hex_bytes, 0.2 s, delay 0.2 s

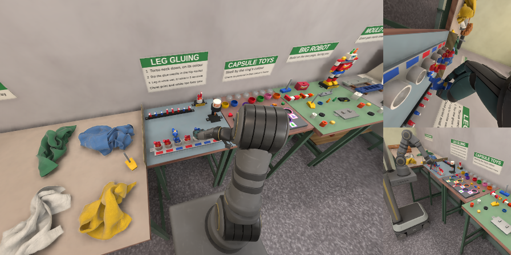R 30 554 473, -35 47 81, -93 -5 -38, 11, tips 14 23 104, 13 54 105, 5 38 53. Base. Head -15 48. Camera 1443, 0 74 67, 100 0 0

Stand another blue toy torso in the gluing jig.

80A803802800800800FFF800800800800800800800800800800800800800800
